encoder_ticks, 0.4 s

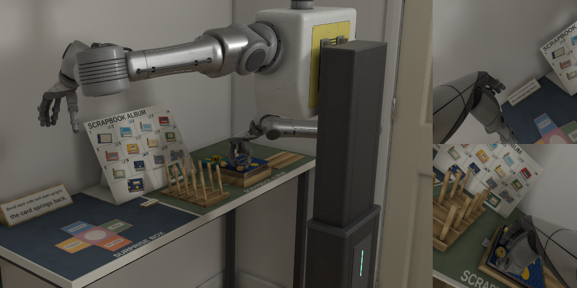R joints -9 35 -41 127 -10 -73 53, 412 -230 82, 0 -2 -100, 100 -4 0, 30, tips 15 27 134, 26 74 135, 6 74 135, -11 44 70. L joints 26 87 -36 126 51 -58 57, 574 419 339, 0 0 -100, -100 0 0, 104, tips 9 10 133, 25 -112 135, 6 -113 135, -11 -113 131. Torso joints 888. Base. Camera -759 1417 766, 59 -76 -29, -79 -62 0
1949,2443,1583,3492,1934,1216,2652,30,15,27,134,26,74,135,6,74,135,-11,44,70,2347,3033,1633,3484,2630,1389,2695,104,9,10,133,25,-112,135,6,-113,135,-11,-113,131,888,0,0,2048

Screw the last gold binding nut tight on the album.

2150,2760,1409,3490,2384,1598,2226,30,15,28,134,25,74,135,6,74,135,-11,44,71,2347,3033,1633,3483,2630,1390,2694,104,9,10,133,25,-112,135,6,-113,135,-11,-113,131,889,0,0,2048
